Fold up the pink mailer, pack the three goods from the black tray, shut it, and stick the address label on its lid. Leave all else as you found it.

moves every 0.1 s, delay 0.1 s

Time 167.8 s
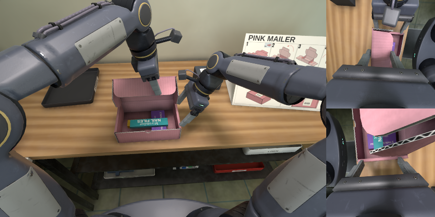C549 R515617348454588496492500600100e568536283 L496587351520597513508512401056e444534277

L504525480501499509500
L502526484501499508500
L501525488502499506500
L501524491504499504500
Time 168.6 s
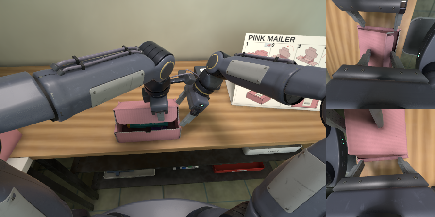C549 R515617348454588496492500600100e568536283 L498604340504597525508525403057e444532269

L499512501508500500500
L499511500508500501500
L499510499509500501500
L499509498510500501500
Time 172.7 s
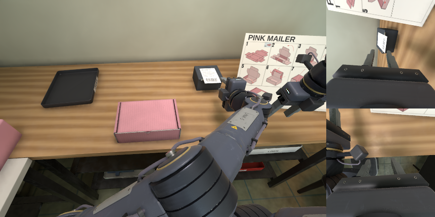C549 R592599333490599513599509509060e580536249 L558603376494535594502594465035e510559267

hold
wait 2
L498500500
hold
L498499499
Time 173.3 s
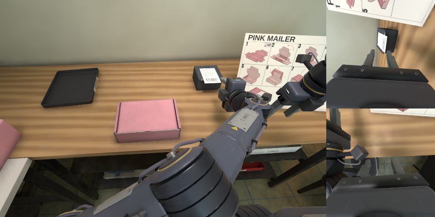C549 R592599333490599513599509509060e580536249 L558603376493534594502594466035e510559266

hold
hold
hold
L498511510
L497522520
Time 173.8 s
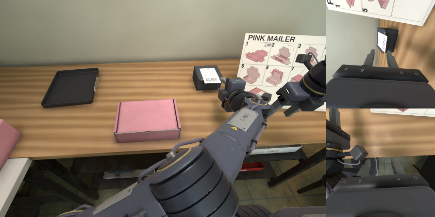C549 R592599333490599513599509509060e580536249 L558603376494534594502594466035e510559266

L497528526
L497524525500499500500
L497517525
L497509524
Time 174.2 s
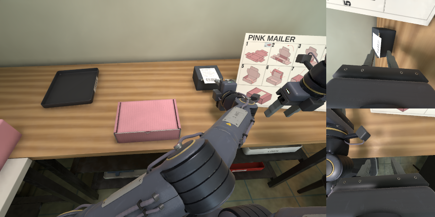C549 R592599333490599513599509509060e580536249 L557614387492534594502594466035e514566274

L498502519
L498500514500501500465
L499499506
hold
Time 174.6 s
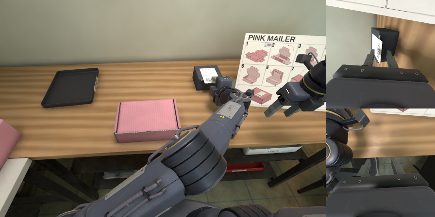C549 R592599333490599513599509509060e580536249 L556616394493534594502594466034e514570281

hold
hold
hold
L499504499499500500500
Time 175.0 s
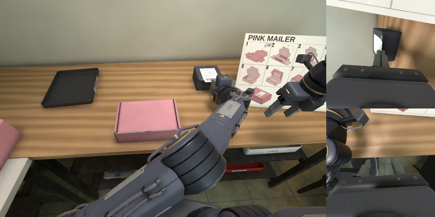C549 R592599333490599513599509509060e580536249 L556614395493533594502594467001e514570281

L499500499
L499493498499500500500
L500484497503500500500
L500472493508500501500
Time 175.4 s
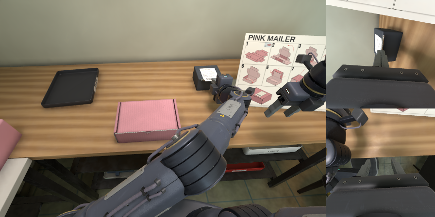C549 R592600333490599513599509509060e580536249 L556612394493532594502595468000e514570281

L501467482512500501500
L497468472512500501500
L481477465
L461486464499499500500
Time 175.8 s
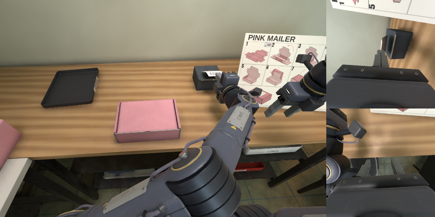C549 R592599333490599513599509509060e580536249 L556600386493517598501598483000e516567271

L451491464491499499500
L450491463485499499500
L449488463477499499500
L450486463472499499500
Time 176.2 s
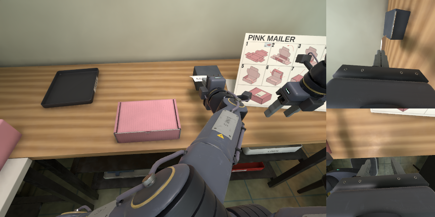C549 R592599333490599513599509509060e580536249 L537596372493531595502595469000e504551256

L450487463478499499500
L450491463486500499500
L450492462487500499500
L450491463485499499500
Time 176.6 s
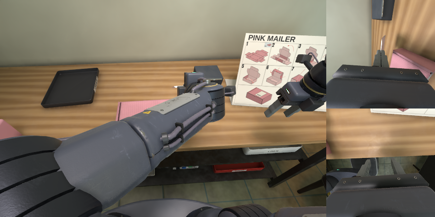C549 R592599333490599513599509509060e580536249 L517592356493556583504583444000e474534255

L450491463487499500500
L450492462490500500500
L450492462488500500500
L453492465485499500500
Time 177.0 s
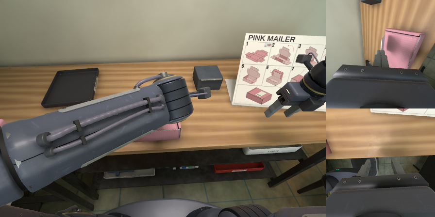C549 R592599333490599513599509509060e580536249 L497589341494569572505572431000e446530250

L471494478489499500500
L488497491
hold
hold
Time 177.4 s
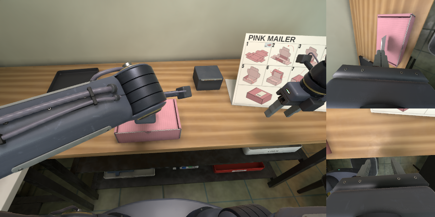C549 R592599333490599513599509509060e580536249 L487587333494577563505563423000e430532249

hold
hold
hold
L500498500
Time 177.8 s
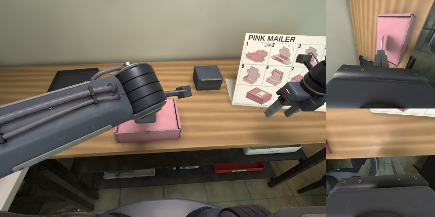C549 R592599333490599513599509509060e580536249 L487587333493577563506563423000e430532249

hold
hold
hold
R476499506499498500465 L499505501503500500500
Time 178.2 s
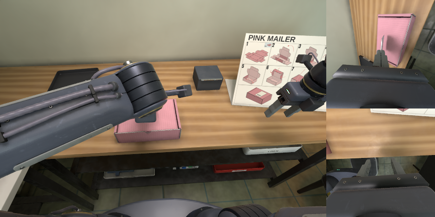C549 R592599333490599513599509509060e580536249 L488586334493577563506563423000e430532249

R453499513499495499500 L498510503506500500500
R440499517498493498500 L498514504508500500500
R442499516499493498500 L499513503509500500500
R442499515499493498500 L499513502509501500500
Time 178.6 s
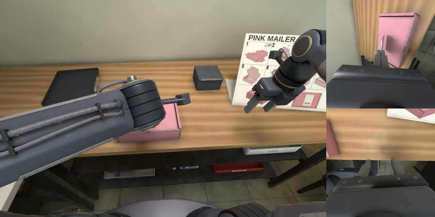C549 R574599338491599510599507515054e580535253 L487591335493572569505570428000e430532249

R441499515499493498500 L499513502509501500500
R441499516498493499500 L499512503508500500500
R441500516498493499500 L499512503508500501500
R443499515499493499500 L499512503508500501500
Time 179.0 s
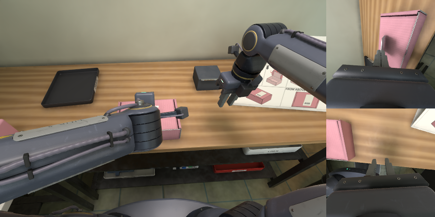C549 R549599345493600507597505525025e577534264 L487596337493563578505578438000e431532249

R443499515499494498500 L499513503509500500500e515497497
R442499515499494498500 L499513503509500500500
R442500516499493499500 L499513503508501500500
R442501515499493499500e465505533 L500513501505500500500
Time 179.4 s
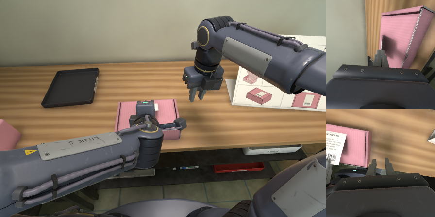C549 R525599351496600504594502534025e568535278 L487602338493552585504585448000e437531248

R442504513498493499500 L500514499
R441510509498493498500 L500515496
R445517505499494498500 L500515494
R446522502499494499500 L500513493
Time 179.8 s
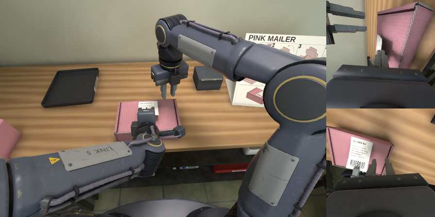C549 R501602355498600501590501543025e552537292 L487608338493550586504587450000e444530248

R449524501499494499500 L500510493
R468524500499496499500 L500506496
R488523499500498500500
R500518499
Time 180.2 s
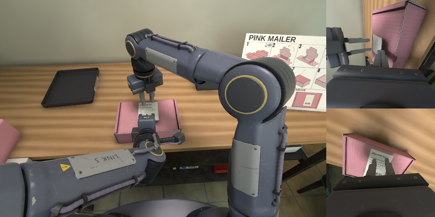C549 R484612356500600499587500549025e539543300 L487612336493550586504587450000e447530248

R502510500
R501504500
hold
hold
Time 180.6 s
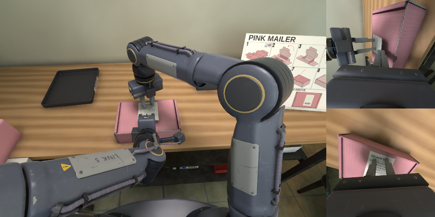C549 R484616356500600499587501550025e538543301 L487612336493550586504587450000e447530248

hold
hold
L501500498
L502500498
hold
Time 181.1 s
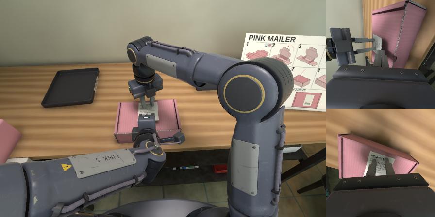C549 R484616356500600499587501550025e538543301 L487612336492550586504587450000e448530248

hold
hold
R500501499 L501499499500501500516
R500502499 L501499496
L502497486
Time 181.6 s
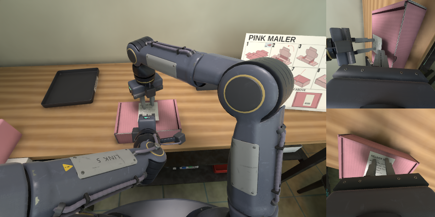C549 R484616356500600500587500549025e538543301 L487612336492550586504587450000e448530248

L501495473
L492488465
R501501500 L479482468500500500525
R500496500 L464482483499497502500
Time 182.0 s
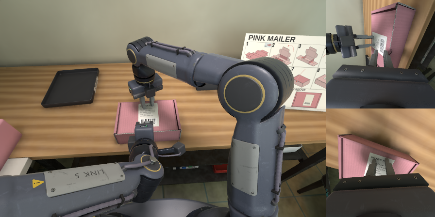C549 R484616356500600500587500550025e538543301 L485609326493550587504587450023e438531246

R501490497 L453484497498493504500
R502491481 L448487506498491505500
R503497466 L447486506499492505500e446527510
R502506471 L447486505499492505500e447532508
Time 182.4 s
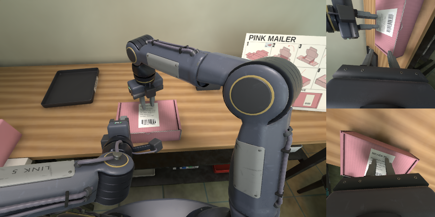C549 R485614351500600500587501550025e540542299 L466602324483551584504586449040e413538249

R501512488 L448487506499492505500e454533503
R501510498 L447487507499491505500e461533497
L451486506499492505500e468530493
L467491503499494503500e481519494
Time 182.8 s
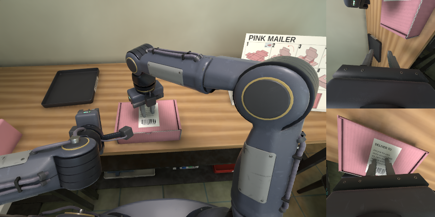C549 R485617346500600500587500550025e542539295 L445597327471551581504585447040e392552251

R501502500 Le494506497
R501496500 L499498500
R501490497
R502491481
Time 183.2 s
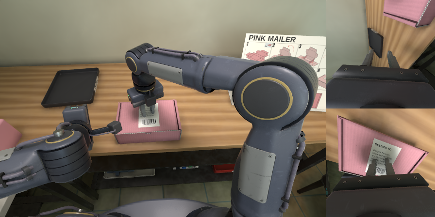C549 R485616346500600500587500550025e542539295 L439596327468552579504585447040e387557249

R503497466
R503506472
R502512488
R501510499
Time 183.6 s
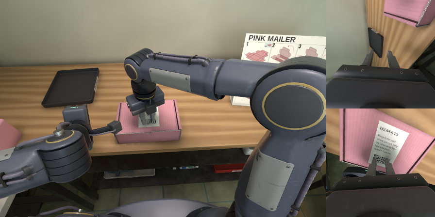C549 R486616337500600500587500550025e546537290 L439595327468551579504585447040e387557249

hold
hold
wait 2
R501489499
R505475499500500500535
